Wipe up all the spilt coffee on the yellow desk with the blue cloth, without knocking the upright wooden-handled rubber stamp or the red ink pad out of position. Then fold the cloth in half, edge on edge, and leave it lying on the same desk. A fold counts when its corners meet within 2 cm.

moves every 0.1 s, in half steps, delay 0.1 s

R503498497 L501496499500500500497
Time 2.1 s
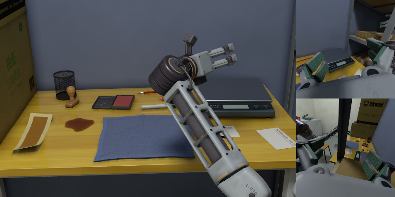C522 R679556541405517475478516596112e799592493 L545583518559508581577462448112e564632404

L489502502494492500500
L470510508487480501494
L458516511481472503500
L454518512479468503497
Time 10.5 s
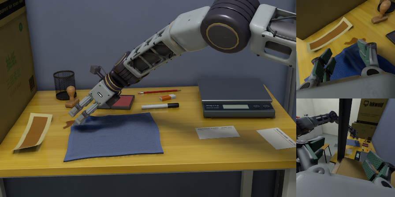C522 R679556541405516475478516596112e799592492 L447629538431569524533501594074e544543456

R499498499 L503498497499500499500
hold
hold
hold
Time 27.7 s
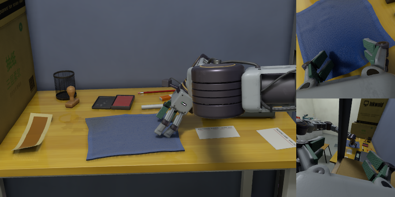C522 R679556541405517475478516596112e799592493 L510644535444583505507499600099e534573434

hold
hold
L506478503497504500504
L505450509497508500500
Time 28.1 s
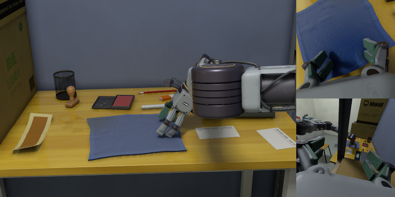C522 R679556541405517475478516596112e799592493 L511644535444583505507499600099e534573434

L506438522500514500500
L513446532500520500485
L518460543500526503500
L520470552500530503475
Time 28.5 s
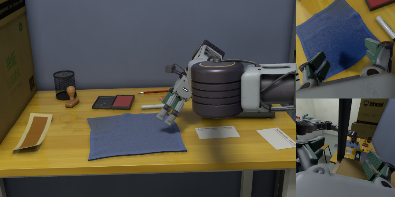C522 R679556541405517475478516596112e799592493 L513633541445583511520500598102e534572434

L520474555501532501500
L520476555501534501489e503504521
L523474555501534501500
L524472556503532503487
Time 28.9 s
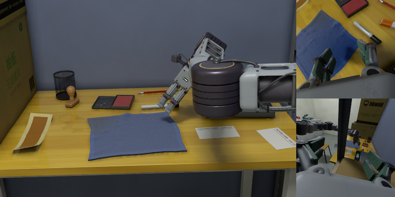C522 R679556541405517475478516596112e799592493 L517628553449583524543500590071e535573438

L523476555501532501500
L519476550501530501500
L514484530503520500500
hold
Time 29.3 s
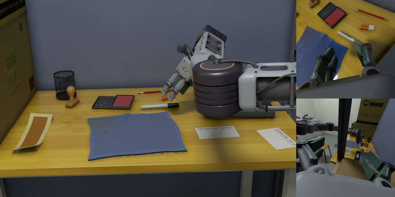C522 R679556541405517475478516596112e799592493 L521624565455582535562500578060e536575443

hold
L500496497
L497500500501500501483
L484516509503508503500
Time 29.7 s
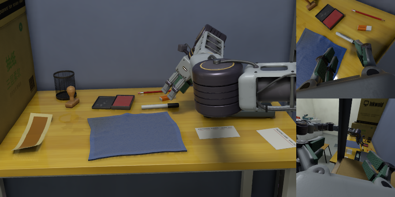C522 R679556541405517475478516596112e799592493 L521624565456582537564500577060e536575443

L469534520505516506472
L465542521507518507500
L472542517507516507500
L484538509504510504500
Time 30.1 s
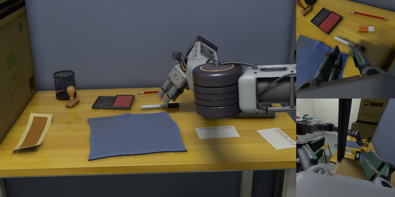C522 R679556541405517475478516596112e799592493 L515632569457579544571500570030e537576443

L494532503
L500532500
L500530497
L500518497
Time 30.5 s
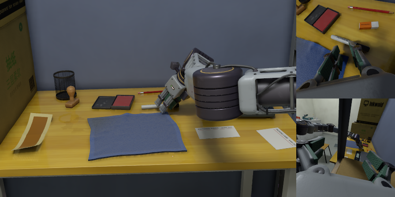C522 R679556541405517475478516596112e799592493 L513640570457578546574500568030e537578444

hold
L503508497499500499470
hold
L501508499
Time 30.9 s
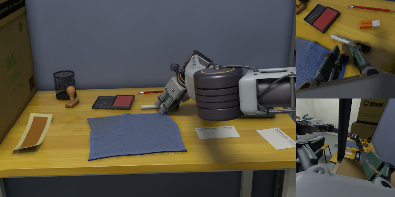C522 R679556541405517475478516596112e799592493 L513641570457577546573500568027e537579444

hold
hold
hold
hold
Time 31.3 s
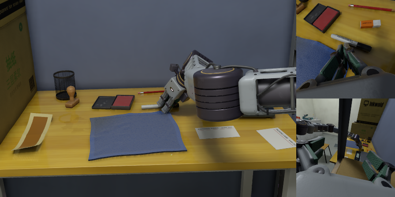C522 R679556541405517475478516596112e799592493 L513641570457578546573500568003e537579444

hold
L508476485497498497500
L510446469493494493500
L506426454495488491500
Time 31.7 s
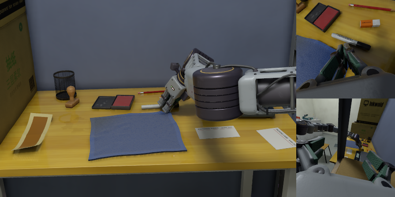C522 R679556542405517475478516596112e799592493 L514638568458579544573500569003e537578443

L511424441495484494500
L512428430496480496500
L514434423497478497500
L514438420497478497500
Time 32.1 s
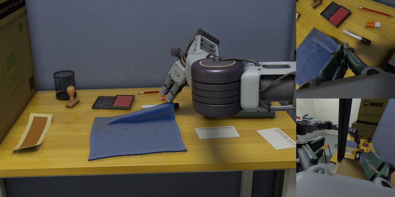C522 R679556541405517475478516596112e799592493 L515625558456582538565500576002e535571435

L512440418497476497500
L514450417497476497500
L515466416497476497500
L515490413497476497500
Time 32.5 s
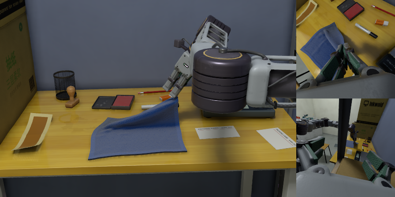C522 R679556541405517475478516596112e799592493 L518613538452583528549499587002e534563423

L516512410497476497500e504480448
L516526407497476497500
L514530414497478497500
L510522445497486497500
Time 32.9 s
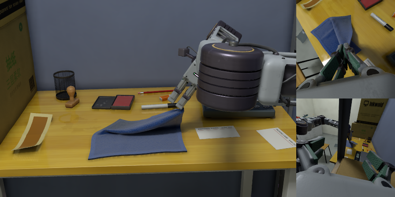C522 R679556541405517475478516596112e799592493 L521616519449584519534500594002e535557410

L505506479
hold
hold
L501494499
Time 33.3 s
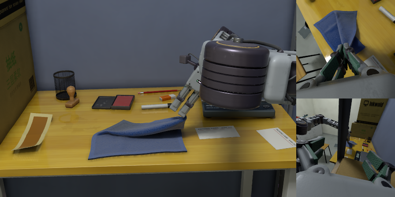C522 R679556541405517475478516596112e799592493 L522619515449585516530500595002e536555406

hold
L500494497
L500494497
hold
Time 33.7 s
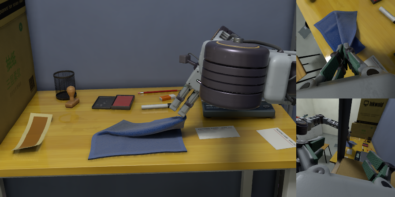C522 R679556541405517475478516596112e799592493 L522618515449585516530500595002e536555406

hold
hold
hold
hold
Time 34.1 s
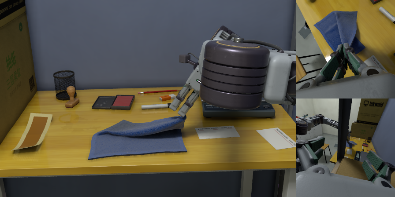C522 R679556541405517475478516596112e799592493 L521618515449585516530500595002e536555406

hold
L505524479
L509552462499500499500
L511560455500500497500
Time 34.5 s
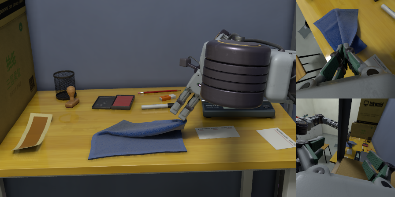C522 R679556541405517475478516596112e799592493 L522622512449585516530500595002e536554405

L510558458
L510554464
L507546472
L506526483
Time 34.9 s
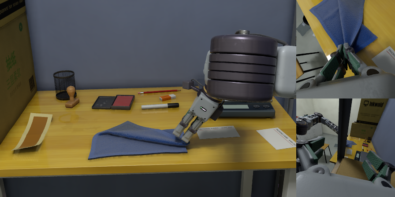C522 R679556541405517475478516596112e799592493 L524635504450585516530500595002e538551401

L502506493499500499528
L503496497
hold
L501494499
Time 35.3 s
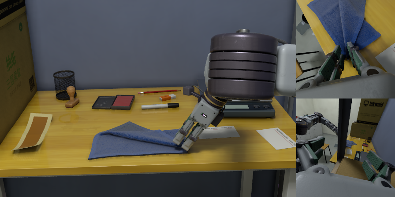C522 R679556541405517475478516596112e799592493 L524638502451586515530500595028e538551401

hold
hold
hold
hold
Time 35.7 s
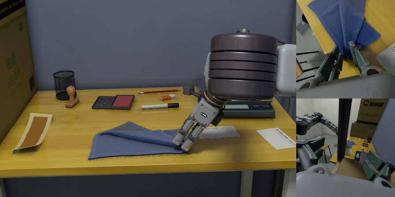C522 R679556541405517475478516596112e799592493 L524638502451586515530500595030e538551401

hold
L501498499
hold
hold
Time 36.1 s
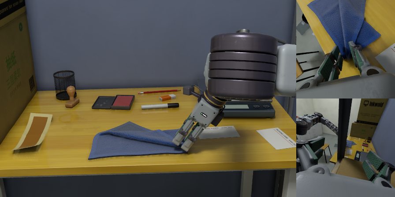C522 R679556541405517475478516596112e799592493 L524638502451586515530500595030e538551401

hold
L499464501501500501505
L492432510501502501511
L473424530501508501500e499510501
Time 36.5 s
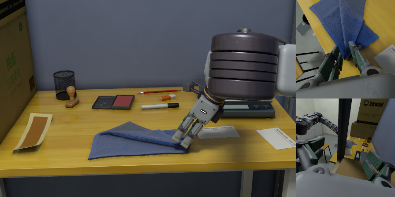C522 R679556541405517475478516596112e799592493 L524635503450585516530500595030e538550400

L452436554500514503509
L437448571501516504500
L433458575501516504504
L434470573504518504500
